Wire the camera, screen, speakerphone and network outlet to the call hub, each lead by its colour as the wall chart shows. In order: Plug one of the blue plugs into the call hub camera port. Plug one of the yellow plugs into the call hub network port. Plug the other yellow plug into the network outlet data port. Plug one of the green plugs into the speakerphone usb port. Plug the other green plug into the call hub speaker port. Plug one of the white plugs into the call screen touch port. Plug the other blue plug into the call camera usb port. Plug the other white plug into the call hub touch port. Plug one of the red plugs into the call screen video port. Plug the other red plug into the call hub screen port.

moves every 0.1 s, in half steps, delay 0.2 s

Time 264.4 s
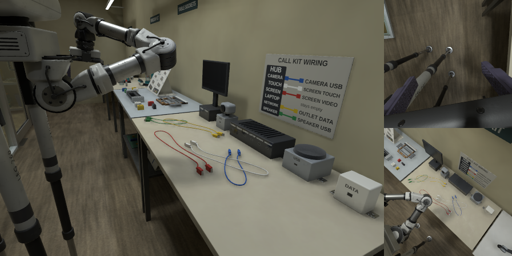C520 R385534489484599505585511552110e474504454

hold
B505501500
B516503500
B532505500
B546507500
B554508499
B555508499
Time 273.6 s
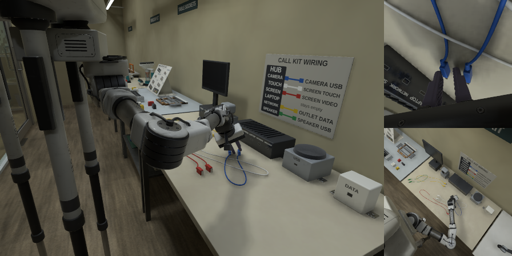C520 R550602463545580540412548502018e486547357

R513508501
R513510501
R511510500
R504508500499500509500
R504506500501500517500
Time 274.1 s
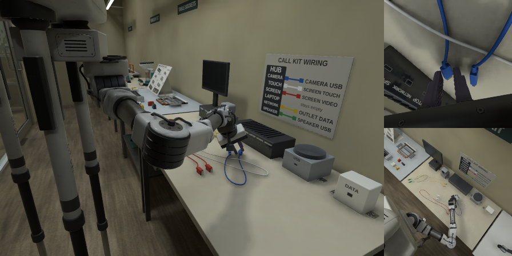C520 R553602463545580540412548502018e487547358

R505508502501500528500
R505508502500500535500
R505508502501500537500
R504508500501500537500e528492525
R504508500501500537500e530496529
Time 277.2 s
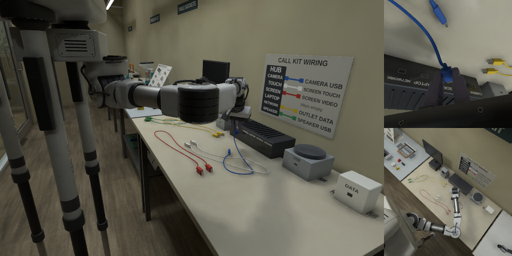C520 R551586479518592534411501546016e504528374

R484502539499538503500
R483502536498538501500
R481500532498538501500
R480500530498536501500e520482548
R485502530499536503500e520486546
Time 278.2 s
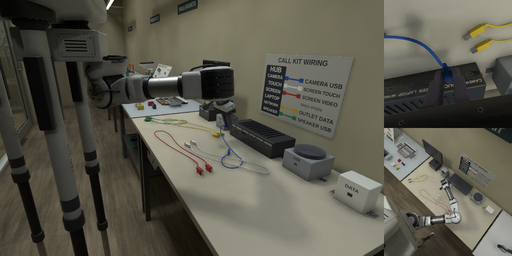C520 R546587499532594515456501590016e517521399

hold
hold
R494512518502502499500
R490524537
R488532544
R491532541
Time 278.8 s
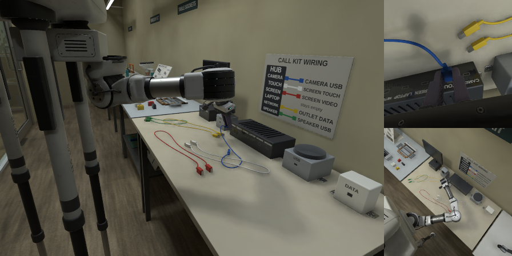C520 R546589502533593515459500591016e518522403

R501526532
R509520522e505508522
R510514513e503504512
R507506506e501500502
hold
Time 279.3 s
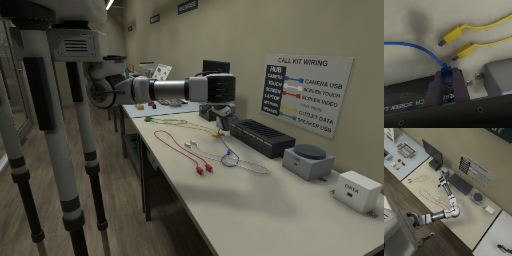C520 R546596511533593515459500591016e521527412

hold
hold
hold
R507500501
R513498501
R513498501
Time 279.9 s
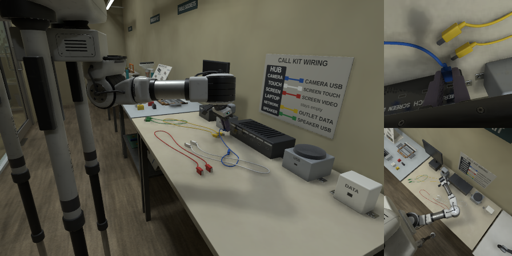C520 R547596511533593515459500591016e521527413

R510500502501500502500
R506502504
R505502502
R503502503
R505502502
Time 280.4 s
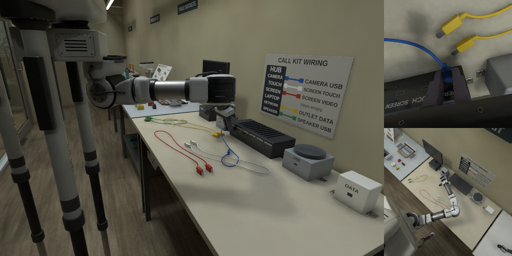C520 R549596512532594515459500591016e521527414

R508500503
R511500506
R516500506
R518500507
R521500508
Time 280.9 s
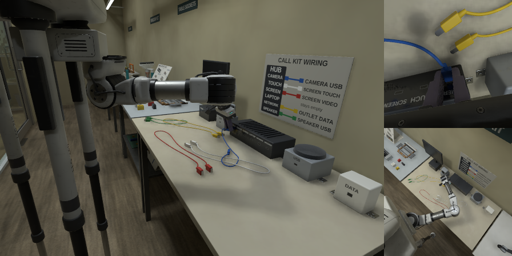C520 R550596512531594514459500591016e521528414

R518500507
hold
hold
R508500503
R499500498
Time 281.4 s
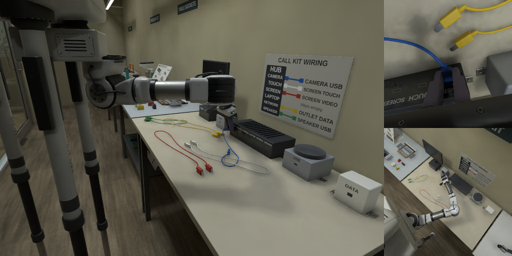C520 R551596513530594514458500591016e521528416

R497500499
hold
hold
R499500498500500500512
hold
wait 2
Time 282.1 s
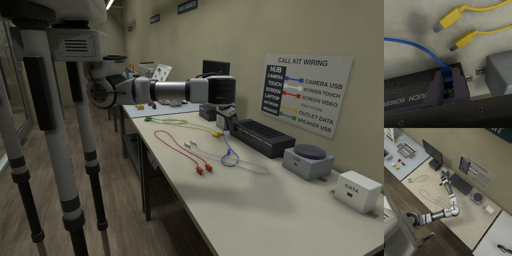C520 R551596513532593515459500591016e521528415

hold
hold
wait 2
R484468494503508501500e498478494
R470438487505516502500e494460481
R468432486507524501500
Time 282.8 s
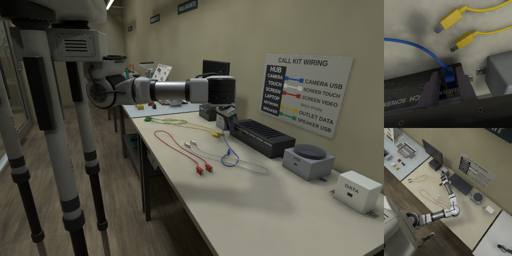C520 R551596512532593515459500591028e521528414

R470448491510528502500
R476470499512532502500
R480488504512534502497
R483500507511534500500
R487506510511534500500e503502512
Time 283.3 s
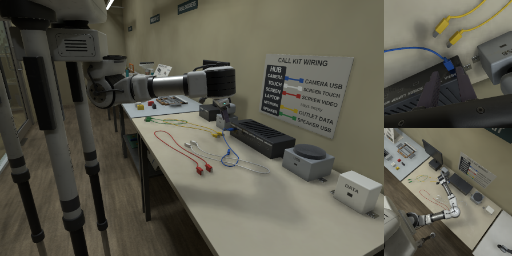C520 R544582510535593515480492598028e520521411

R488510512513534499500
R489512511512534497497
R489514511512534497500
R490516513512534497500
R490518513511534495500e504510524
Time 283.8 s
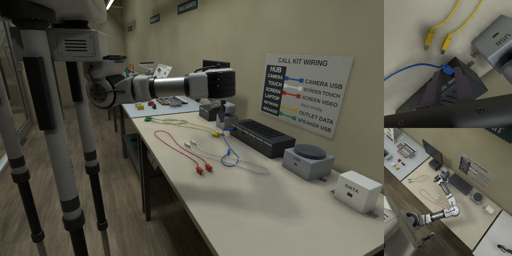C520 R540584512540591513511481597022e521523414

R488518514511534495500
R489518511510534493500
R489520511508534494496
R491522510508534494500
R491526510509534492500
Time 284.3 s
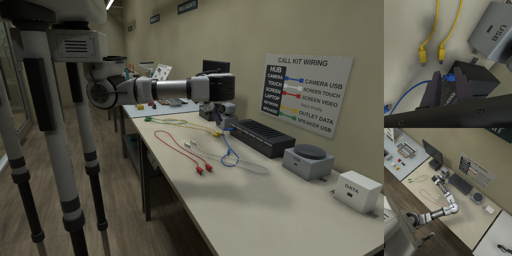C520 R537588516548588509540469587022e522527421

R496534506508530492500e503520532
R500540500506524493500
R503530497503516497500
R502516499501508497500
R500504500
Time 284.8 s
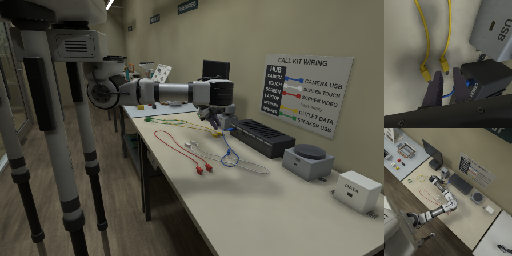C520 R536596518555584501560460570018e523534429

R498500501500500500500
R500500500
hold
hold
hold
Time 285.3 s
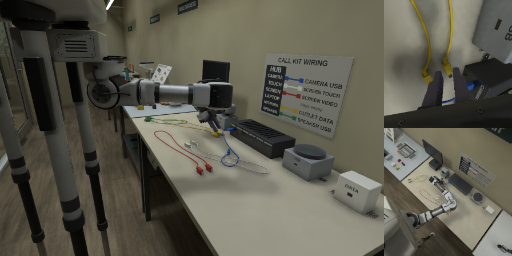C520 R536598517555583500562459567018e522535430

R505504496
R509510492500502500500
R509514492
R505514496
R501514497
R502512499
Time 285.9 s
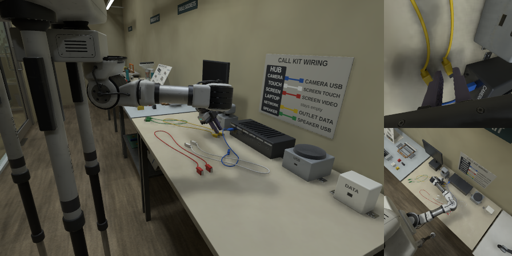C520 R537600516555583499563459567018e522536429

R503508501
hold
R504508505
R508506508e499498509
R508508508e499498509
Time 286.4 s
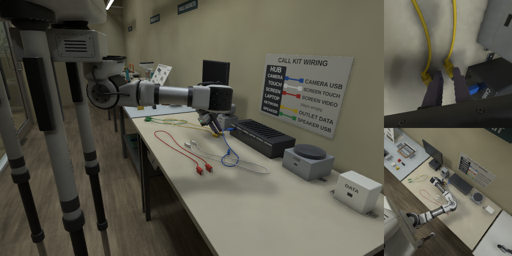C520 R538602516555583499562459566018e522538429

R507508506e499500509
R503510503494500507500e500500511
R503510501488500512500
R502506504481500517500
R502506504478500520500
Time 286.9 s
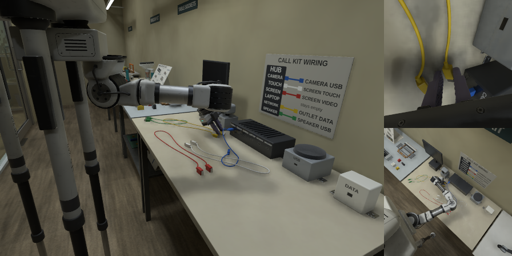C520 R539603518554584498563461567018e522537431

R502506504479500522500
R501506502481500521500
R501504502488500512500
hold
R500500500500498500500
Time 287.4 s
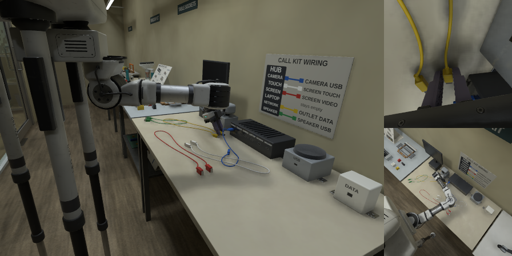C520 R540604518539590482568485572018e522537439

R500500500500500500491
R500500500500500500491
R500500500502500499491
R500500500502500499486
R500500500500500500500
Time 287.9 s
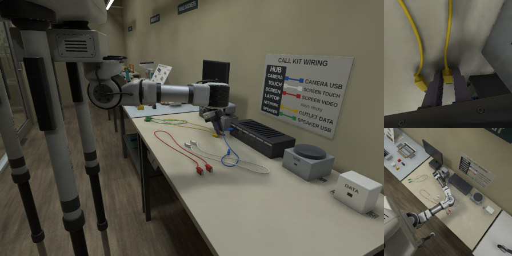C520 R540604518537591480568488572014e522537441

hold
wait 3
R502464499500496500500e502470499
R501428497497490499500
R498410496497488499500
R499414494497486499500
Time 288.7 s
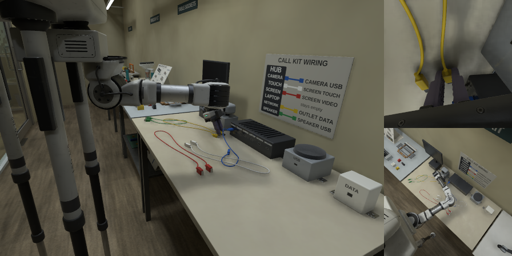C520 R540602518538591481567488573014e522535440

R499420487496478500500e499450478
R498428479493472499500e499452468
R499452468494468496500e499464452
R502482458494466496500e499480442
R510498448494464496500e497486427
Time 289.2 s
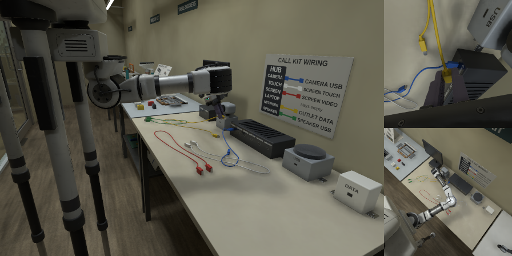C520 R540579516542589485553490584014e522522434

R518502436494464496500e493488412
R524506424494464496500e486490397
R530508418494464496500
R534508412495464493500
R535508409495464493500e460498382
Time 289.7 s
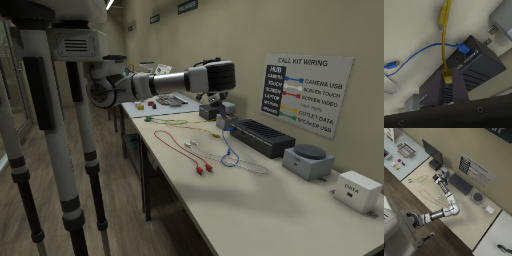C520 R543577500549587495522493597014e520518413

R537510408495466493500e451494386
R540512411497466493500e444502389
R542520415497464493500e439514393
R541528424498464494500e442520410
R544546446498466494500e459530439
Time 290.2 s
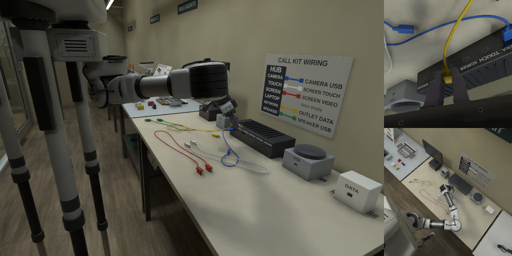C520 R552580476554584508489498599014e509518383

R546560470499472494500e477534466
R538564492499480494500e496538491
R528554503498486496500e506532504
R517534508499492498500e507520506
R508516503
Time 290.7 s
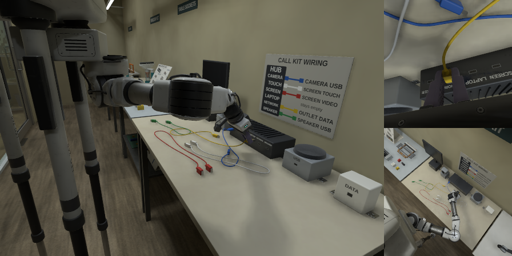C520 R564593464554582522462500592014e500526369

R503506501
hold
hold
hold
R504494500502498499500
R512490502
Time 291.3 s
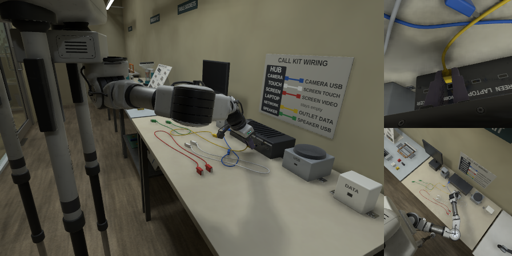C520 R566598465553581523459501591014e501529370

R513492501
R510496502
R508500503
R505502502
R505502502
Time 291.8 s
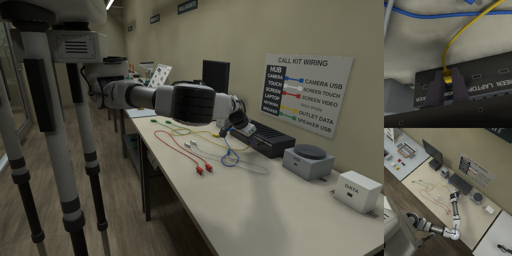C520 R568596466553581524458500591014e501529370

R505502502
R508500503
R511498504
R514498507
R517498508
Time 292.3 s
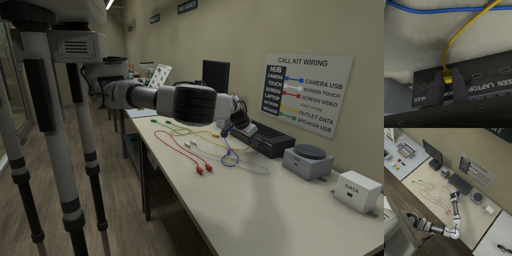C520 R570597466553581524458500591014e502529371

R518498507
R521500508
R518500507
hold
hold
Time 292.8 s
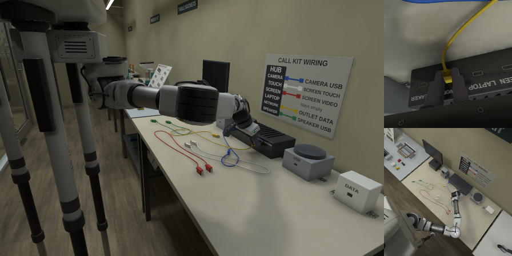C520 R572597467552582524458501591014e504529373

R505500502
R497500499e495496493
hold
R496498500
hold
hold
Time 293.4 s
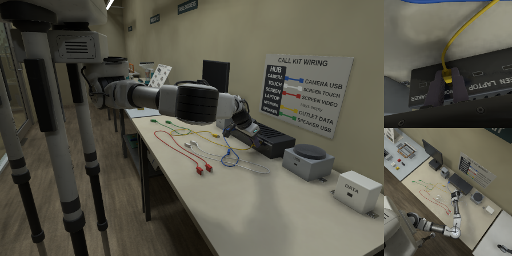C520 R572597467554581524458501591014e503529373

R497498499501500502514
hold
R497498499500500500500
hold
R497500499
hold
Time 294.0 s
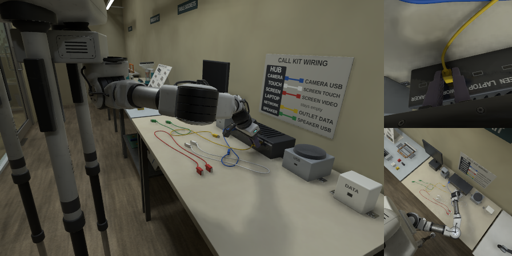C520 R572597467553581525458500591024e503529373

hold
hold
R486468493501506502500
R471436488503512503500
R460428498504518505500e486454488
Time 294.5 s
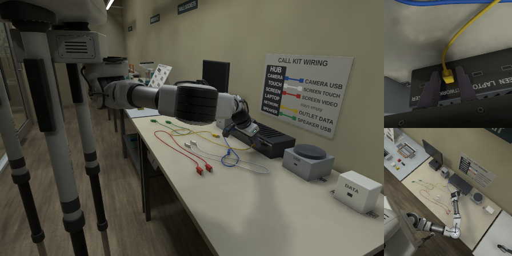C520 R571596467553581524458500591028e503529373

R455442511506524508500
R452460531508528509500
R454476544510532509497
R455488552509534507500
R454496555509534507500e538502553
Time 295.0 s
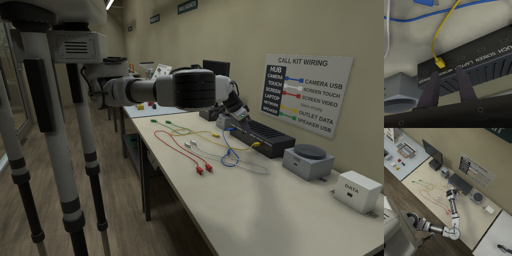C520 R560581470553583518479492597028e502521372

R455500556511534506500e538504558
R455502558511534506497e538506562
R456506560511534506500e537508571
R457506562513534505500e534510575
R456508560512534503500
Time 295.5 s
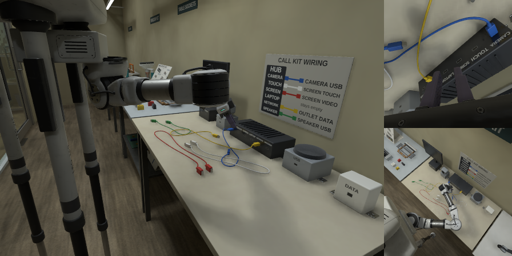C520 R548580485553584510511482598022e512522387

R456510560514534503500
R456512560513534501500
R458512559513534501496
R459516557513532499500e516520578
R460522554513532499500e512522578
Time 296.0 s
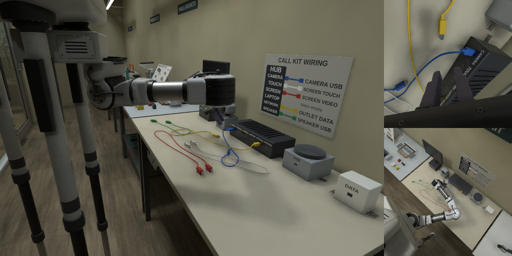C520 R536583501553585504541471587022e520527407

R467536545512534497500e507530573
R477550534512532497500
R491556515510522498500
R501552497506512498500e499532503
R506536493502506499500e499514498
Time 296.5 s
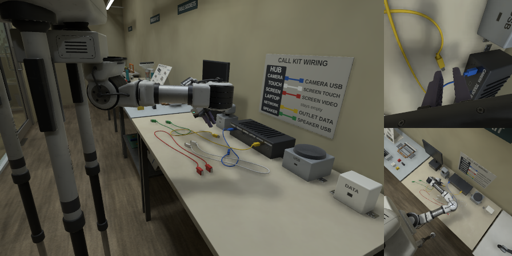C520 R528592513555584497563461567018e523535427

R505518496502504499500
hold
hold
hold
hold
R506504493500496500500
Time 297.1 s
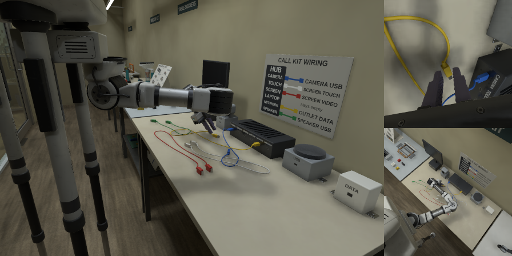C520 R529598512555583497566459563018e522539427

R509510485500492500500
R511514485500492500500
R508514488
R504514494
R501514497
R501508502
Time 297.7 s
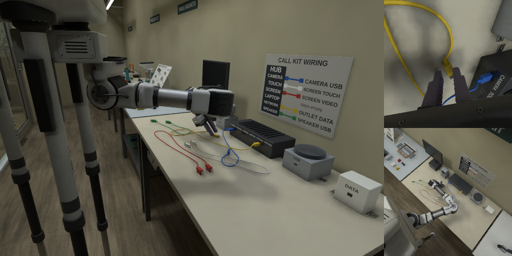C520 R531601509555583499563459566018e522540423

R502508504
R504508505
R508508508
R508508508499498503500
R508508508
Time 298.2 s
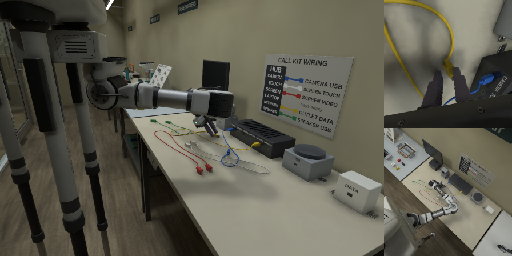C520 R531602509556583499563458566018e522541423

R504510505492500508500
R501508502486500513500e501492523
R501506502483500516500e501490528
R501506502480500519500
R501506502477500523500
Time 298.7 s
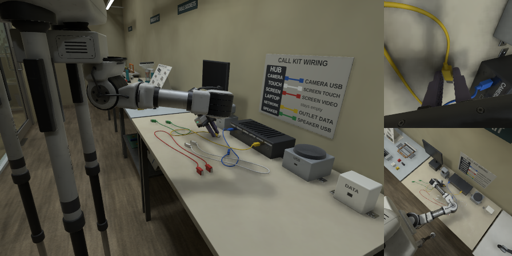C520 R533603511552585496564465568018e522540426

R501506502477500523500
R499506503479500522497
R499506503480500519509
R501504502488500512500e498492527
hold
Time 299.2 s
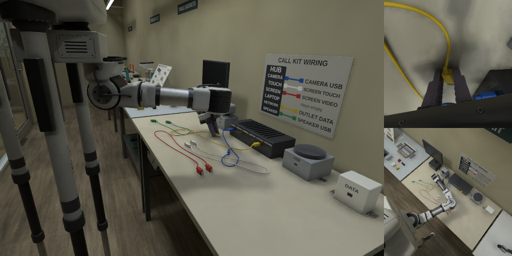C520 R533604511534591478568492572018e522540435

hold
R500502500500498500491
R500502500500498500491
R500502500500500500491
hold
